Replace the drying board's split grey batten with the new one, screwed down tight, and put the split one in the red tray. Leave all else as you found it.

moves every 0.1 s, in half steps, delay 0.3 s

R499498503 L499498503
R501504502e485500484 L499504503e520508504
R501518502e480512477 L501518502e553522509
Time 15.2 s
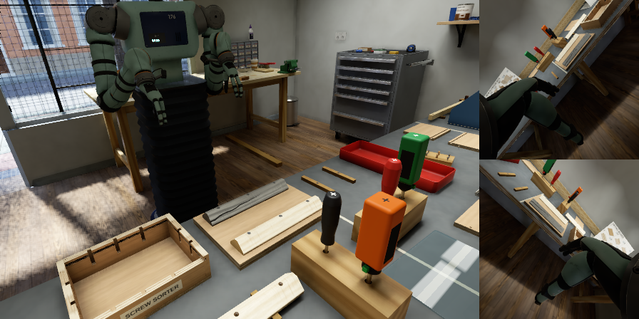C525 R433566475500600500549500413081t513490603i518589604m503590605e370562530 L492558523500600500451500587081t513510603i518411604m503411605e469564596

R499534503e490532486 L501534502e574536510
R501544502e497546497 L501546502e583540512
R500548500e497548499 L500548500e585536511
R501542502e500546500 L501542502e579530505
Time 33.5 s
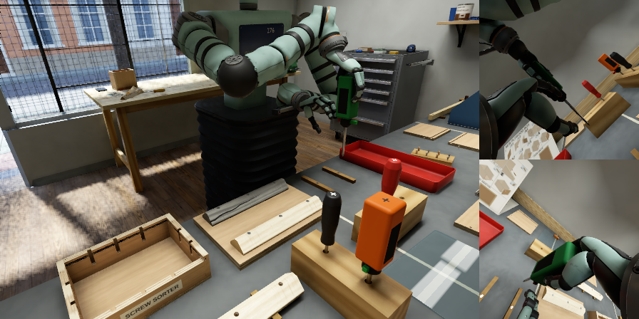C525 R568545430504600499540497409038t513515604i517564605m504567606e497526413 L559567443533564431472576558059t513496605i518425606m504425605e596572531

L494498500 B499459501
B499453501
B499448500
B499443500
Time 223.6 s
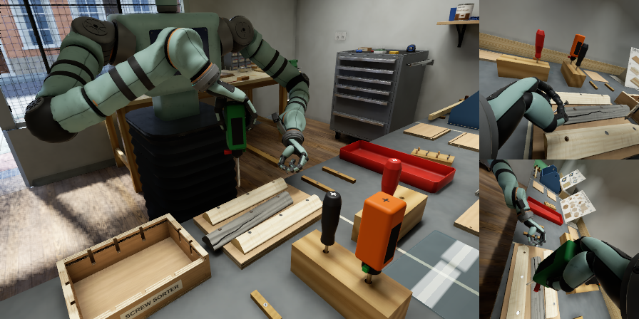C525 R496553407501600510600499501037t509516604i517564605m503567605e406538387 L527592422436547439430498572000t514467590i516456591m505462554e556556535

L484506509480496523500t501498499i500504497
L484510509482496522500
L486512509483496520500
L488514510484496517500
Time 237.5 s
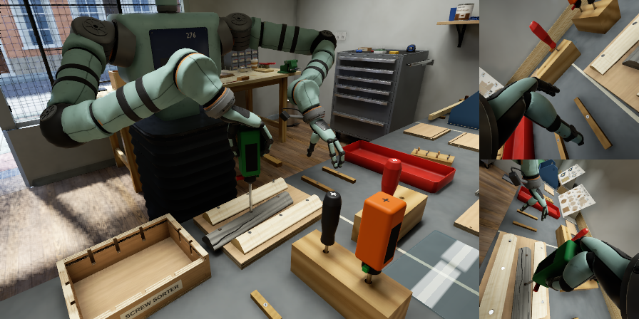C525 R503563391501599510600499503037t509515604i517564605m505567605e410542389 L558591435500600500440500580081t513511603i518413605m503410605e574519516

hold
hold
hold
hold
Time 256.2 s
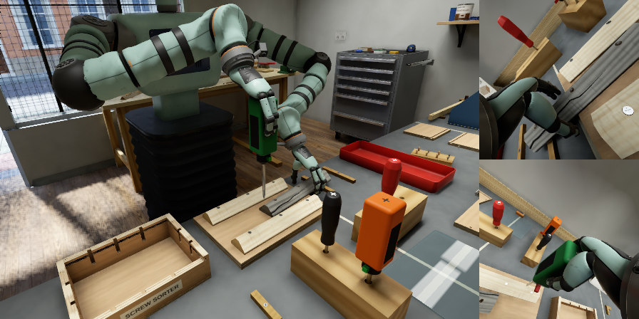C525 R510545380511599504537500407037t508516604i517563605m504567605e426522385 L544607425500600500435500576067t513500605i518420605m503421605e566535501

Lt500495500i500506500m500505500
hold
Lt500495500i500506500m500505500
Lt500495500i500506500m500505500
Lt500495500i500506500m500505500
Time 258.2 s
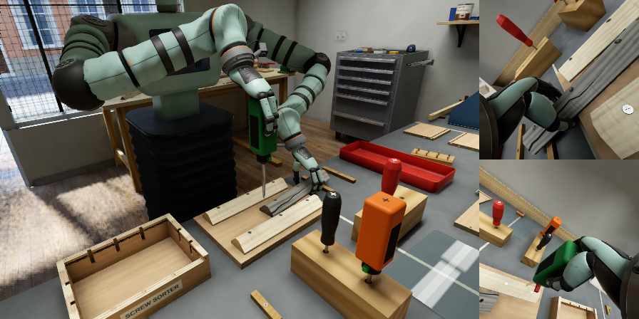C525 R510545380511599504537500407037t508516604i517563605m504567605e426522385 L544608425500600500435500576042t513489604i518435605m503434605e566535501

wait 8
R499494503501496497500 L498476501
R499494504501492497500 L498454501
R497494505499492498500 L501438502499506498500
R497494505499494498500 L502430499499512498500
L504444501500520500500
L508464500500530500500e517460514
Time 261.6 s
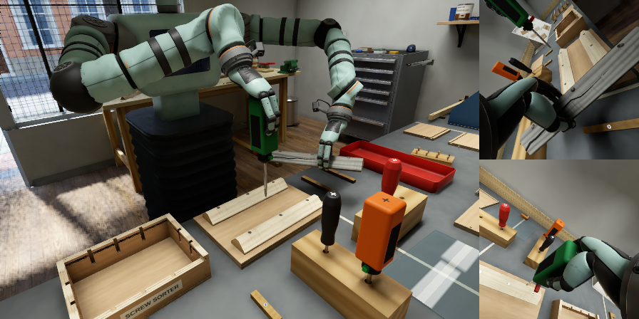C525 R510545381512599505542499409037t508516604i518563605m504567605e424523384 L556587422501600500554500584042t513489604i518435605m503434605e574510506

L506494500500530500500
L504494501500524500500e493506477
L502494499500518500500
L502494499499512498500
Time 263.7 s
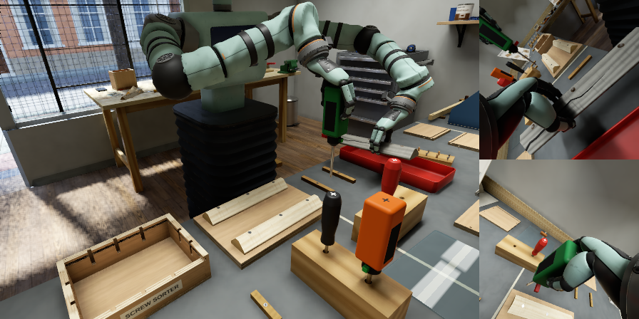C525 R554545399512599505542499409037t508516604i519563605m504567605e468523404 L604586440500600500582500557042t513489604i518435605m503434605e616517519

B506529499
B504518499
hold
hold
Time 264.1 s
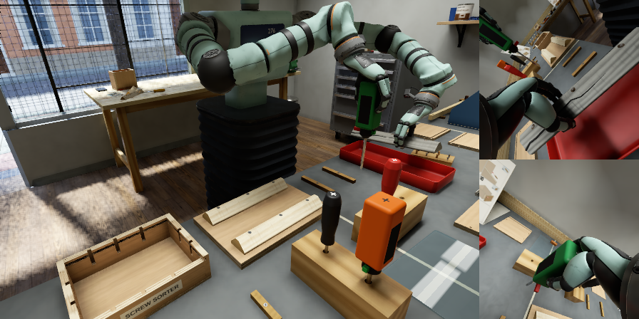C525 R576545409512599505542499409037t508516604i519563605m504567605e490523413 L626586449500600500583500557042t513489604i518435605m503434605e639516528

hold
hold
hold
hold
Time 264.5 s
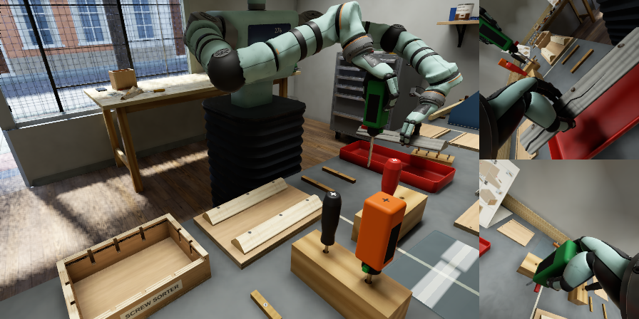C525 R578545409512599505541499409037t508516604i519563605m504567605e491523414 L628586450500600500583500556042t513489604i518435605m503434605e640516529

hold
hold
hold
hold
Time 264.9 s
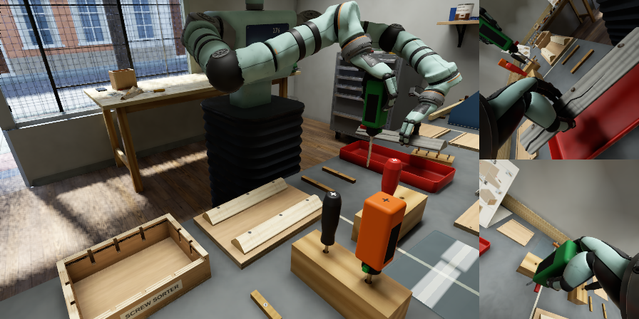C525 R578545410512599505542499409037t508516604i519563605m504567605e492523414 L628586450500600500583500556042t513489604i518435605m503434605e640517529

R507498487 L496510501
R520500469500502500500 L497528503
R531502451500504500500 L499540503
R538504440 L498546501
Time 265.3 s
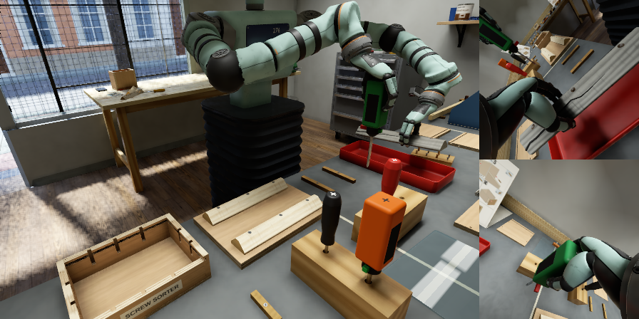C525 R578545410512599505542499409037t508516604i519563605m504567605e492523414 L627586450500600500583500556042t513489604i518435605m503434605e640517529

R539504442497502499500 L496550501
R532502448497504499500 L494550502
R522498462 L494546502500498500500
R514496477 L495540504
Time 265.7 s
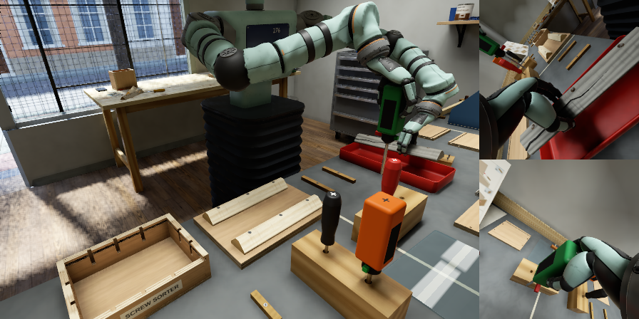C525 R586547397511599505540500408037t508516604i519563605m504567605e499522416 L627597450500600500583500556042t513489604i518435605m503434605e638525527

R505494488 L495530504
Rt503524493m500491497 L496520501499500498500
L496508501
hold
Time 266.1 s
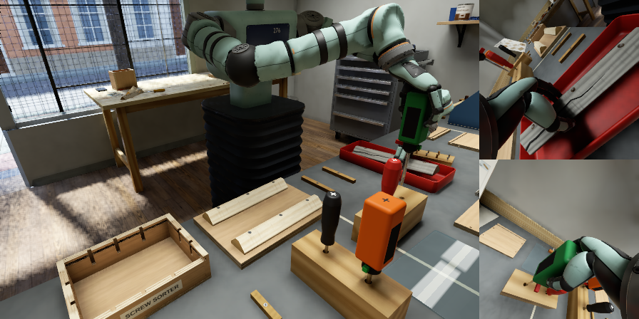C525 R591548390511599505538500408037t508516604i519563605m504567605e503521418 L627607450499600500582500557042t513489604i518435605m503434605e635531525

hold
L499498503t502477495i499515497m501508498
Lt501492499i499505499m500503499
Lt500501500i500499500m500499500
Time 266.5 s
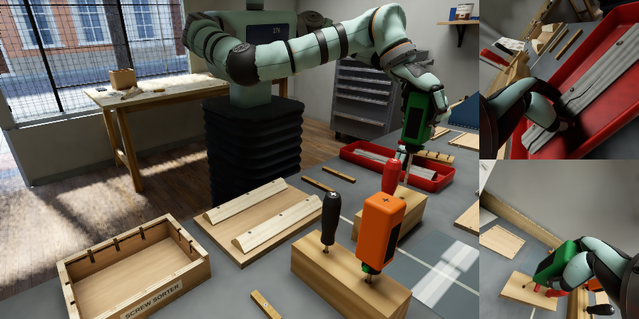C525 R591548389512599504538499408037t509515604i519563605m504567605e503521418 L627610450500600500582500557042t513489604i518435605m503434605e634533524

Lt500501500
L498494501t500501500i501498500m500498500e500494492
L496488501t500501500i500498500m500497500
L496476501t500505500i500494500m500494500
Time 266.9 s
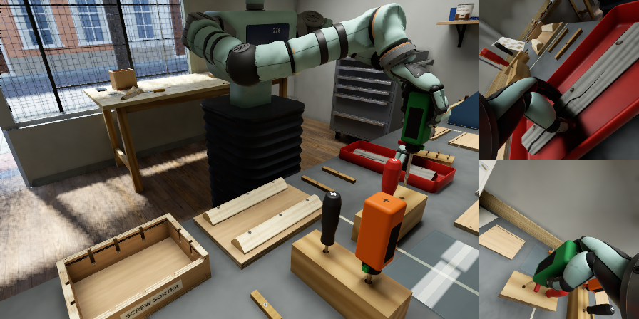C525 R591548389512599504538499408037t509515604i519563605m504567605e503521418 L627610450500600500582500557046t513492604i518433605m503433605e634533524

L498462501
L497448503t500503500
L497436503t499500500
L496432501t500499500
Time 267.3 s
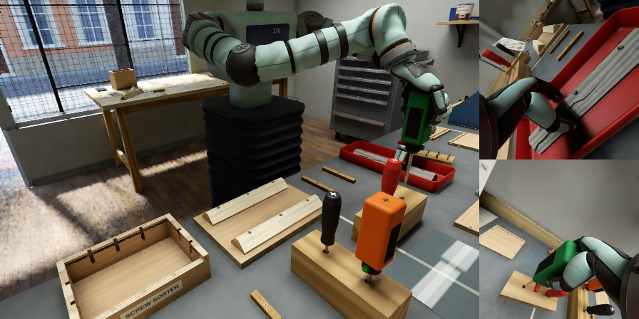C525 R591548389512599504538499408037t509515604i519563605m504567605e503521418 L627606450500600500582500557054t513495604i518428605m503428605e636529525

L496434501
L498436501t500499500e508462506
L498444501e506466500
L497458503
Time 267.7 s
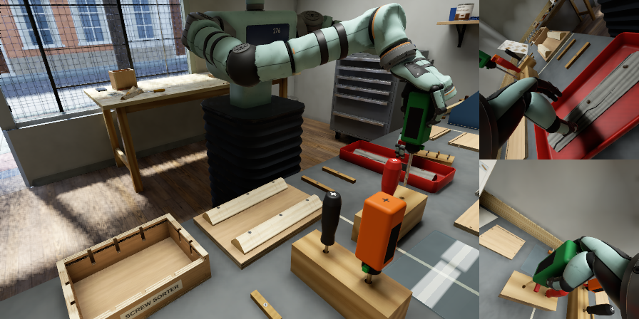C525 R591548390512599504538499408037t509515604i519563605m504567605e503521418 L627594450501600500582500557056t513495604i518427605m503427605e639523528

L497470503
L498482501
hold
L496496501
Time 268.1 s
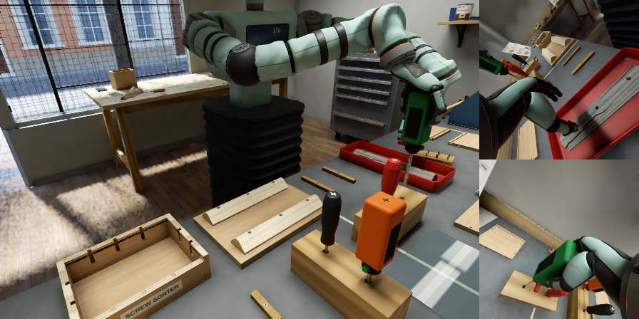C525 R591548389512599504538499408037t509515604i519563605m504567605e503521418 L627583450500600500582500557055t513495604i518427605m503427605e641515530

hold
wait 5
R498508501500502500500
R498520501501502502500
R498522501
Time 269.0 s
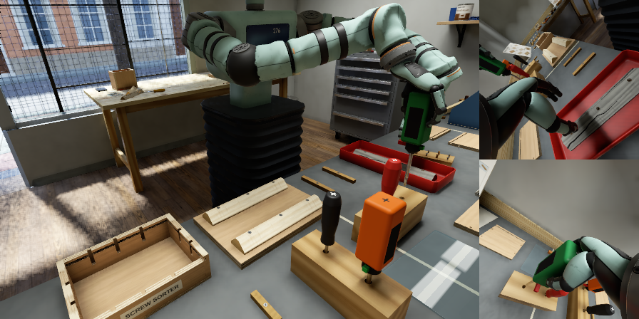C525 R591548389512599504538499408037t509515604i519563605m504567605e503521418 L627582450500600500582500557055t513495604i518427605m503427605e641514530

R497520499
R496518501
R496518501
R496522501
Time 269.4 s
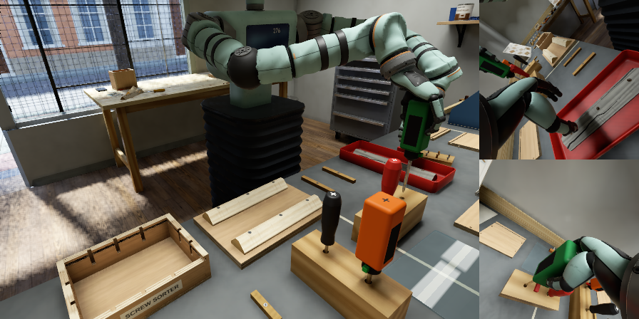C525 R591553389511599504538500407037t509515604i519563605m504567605e504523419 L627582450500600500582500557055t513495604i518427605m503427605e641514530

R497528503
R497536503t502524494i498483495m501491498
R496540501
R496538501
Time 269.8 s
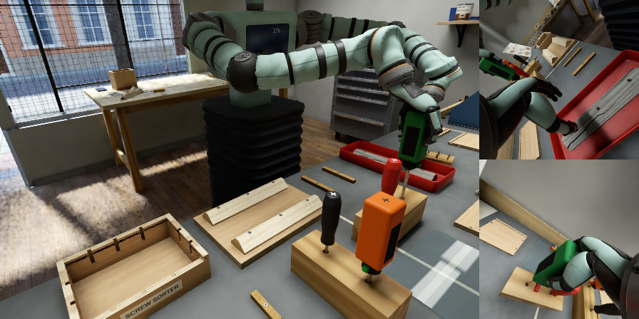C525 R591560389511599504538500407037t509516604i519563605m504567605e503526419 L627582450500600500582500557055t513495604i518427605m503427605e641514530

R496532501
R496520501
R497512503
R497504503
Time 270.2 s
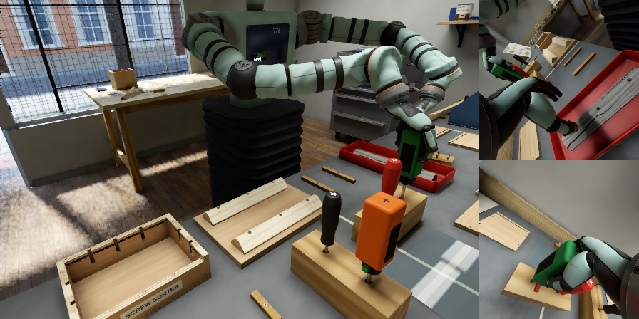C525 R591569389511599504538500407037t509515604i517563605m505567605e503530421 L627582450500600500582500557055t513495604i518427605m503427605e641514530

hold
hold
hold
Rt501513498i500491498m500496499 L495488510500494500500
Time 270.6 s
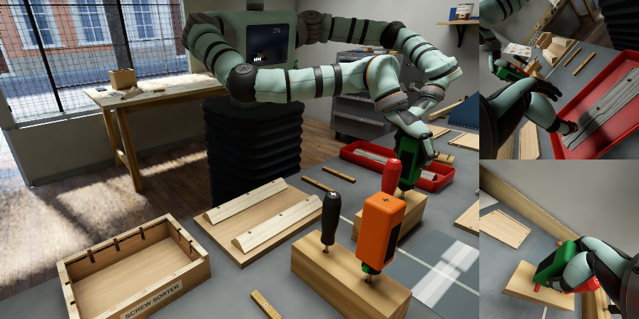C525 R591571389511599504538500407037t509515604i517563605m505567605e503532421 L627582450500600500582500557055t513495604i518427605m503427605e641514530

Rt501500500i500499500m500499500 L491476519500488500500
R497492503t500499500i500501500m500501500 L489466531500482500500
Rt500499500i500501500m500502500 L485458538500478500500
R496488501t499499500i500502500m500502500 L483454541500476500500
R496484501t500498500i500502500m500503500 L481454541500476500500
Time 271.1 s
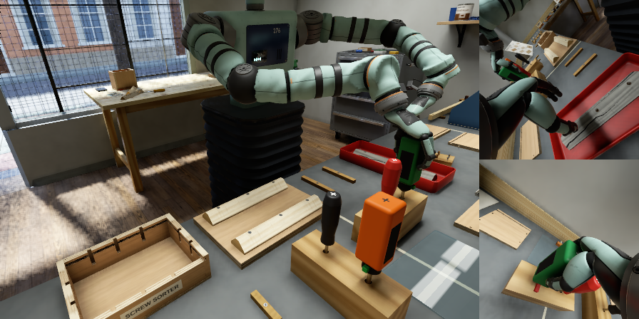C525 R591571389511599504538500407039t509515604i517564605m505567605e503532421 L626580452500600500579500561055t513495604i518427605m503427605e642512533

R496474501t501491500i500508500m500508500 L484460536501478502500
R497462499t503486500i500513500m499513500 L488466529501482502500
R497444499m499510500e506470492 L491476519500488500500e500474519
R496426501t503493500m499504500e505460488 L491482513500492500500
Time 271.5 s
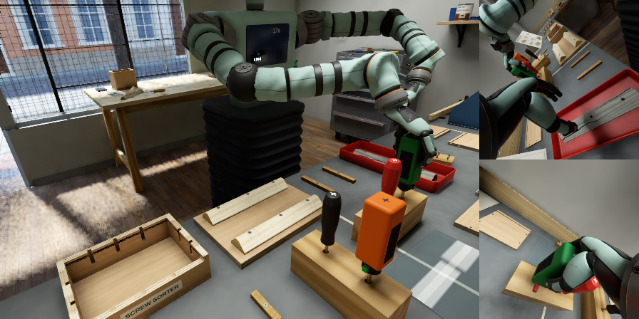C525 R591570389511599504538500407043t509513604i517567605m505570605e503531421 L623571460501600500567500574055t513495604i518427605m503427605e644503545

R489416505500498500500 L494490508
R479414515499496503500
R459436529497490505500
R437464547497484509500 L496496501
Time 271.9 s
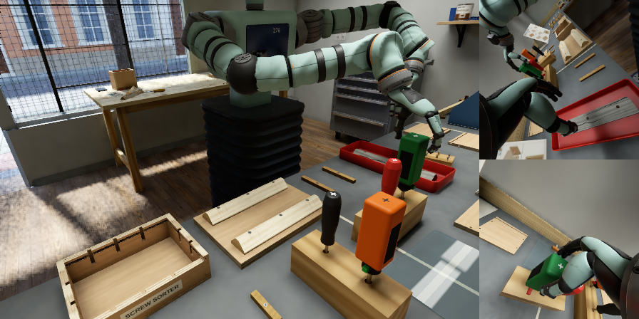C525 R591556389511599504538500407068t512500604i517579605m504581605e503523418 L621566465500600499558500581055t513495604i518427605m503427605e644497551

R428478552497482509500
R430484551499482509500
R440488544499486509500
R452490536499488509500
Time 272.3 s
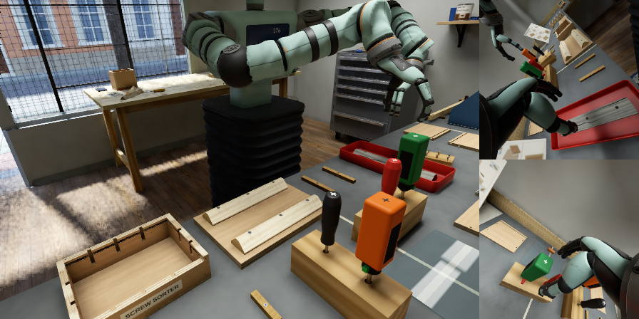C525 R581544397507600502546499411068t513499604i517580605m504580605e493521414 L621566466500600500559500581055t513495604i518427605m503427605e644497551

R465494528500490506500
R475496520499494504500
R486496509501498504500
hold
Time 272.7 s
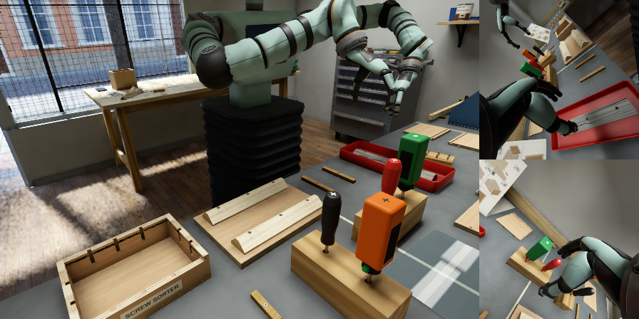C525 R569542406502600500555499416068t513499604i517580605m504580605e485521412 L621566466500600500559500581055t513495604i518427605m503427605e644497551

hold
hold
hold
hold
